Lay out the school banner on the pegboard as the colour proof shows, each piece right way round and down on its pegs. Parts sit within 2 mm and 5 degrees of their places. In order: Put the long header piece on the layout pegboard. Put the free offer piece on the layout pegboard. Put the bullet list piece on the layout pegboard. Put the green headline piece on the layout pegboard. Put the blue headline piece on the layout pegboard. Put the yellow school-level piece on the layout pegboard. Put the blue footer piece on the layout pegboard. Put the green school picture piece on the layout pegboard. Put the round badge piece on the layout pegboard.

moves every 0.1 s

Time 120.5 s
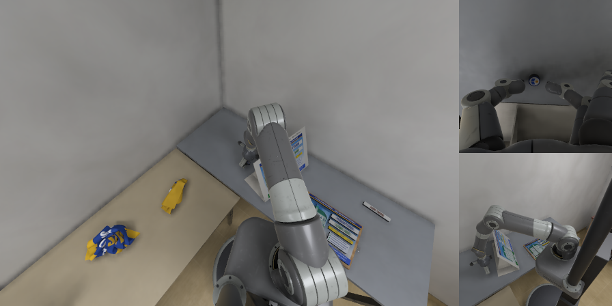C556 R531747396504600503574495567036t500469658i530625657m500528660r470622659e525594339

R500513499
R501508500
R501504500
hold
hold
Rt500504500m500496500r500502498
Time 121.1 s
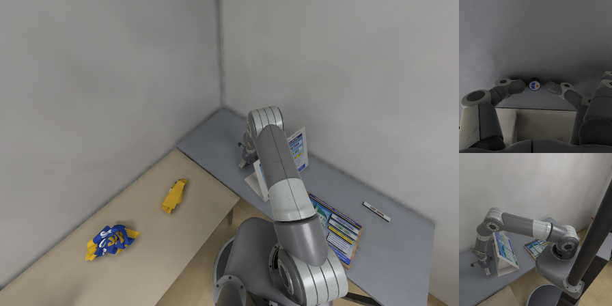C556 R531750396504600503575495566036t500469658i530625657m500528660r470622659e525598341

Rt500505500m500495500
hold
Rt500504500m500495500
Rm500495500
Rt500502500m500495500
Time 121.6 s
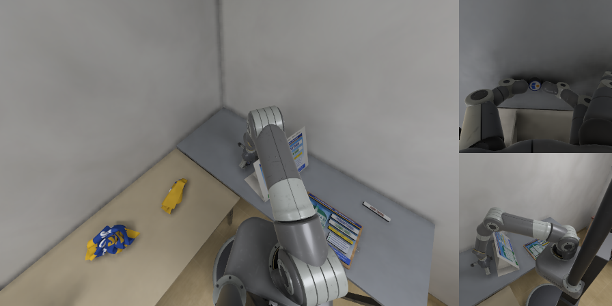C556 R531750396504600503575495566023t500475658i530625657m500521660r470621660e525598341

Rt500503500m500495500
Rt500499500m500499500
Rt500501499i500498502m500497498r500501499
R500501500500501500500i500494505r500498502
Rt500503499i500493506m500496498r500496503
Ri500493506r500495504
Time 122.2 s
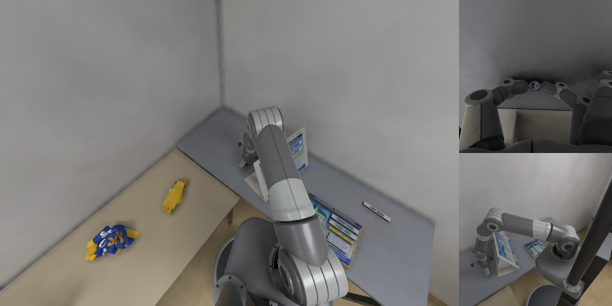C556 R531750396504600503575495566021t500475657i530620661m500519659r470619662e525598341

R500500500i500493505
Ri500495504r500495504
Ri500497502
R500497500i500497502r500498502
R500484500i500499501
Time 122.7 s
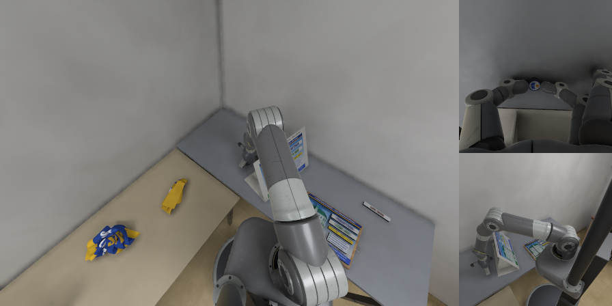C556 R531750396504600503575495566020t500476658i530613667m500519660r470613667e525597340

R501469500i500497502
R502453500
R504444499i500500499r500502498
R506438500i500499500
R509436500i500498501
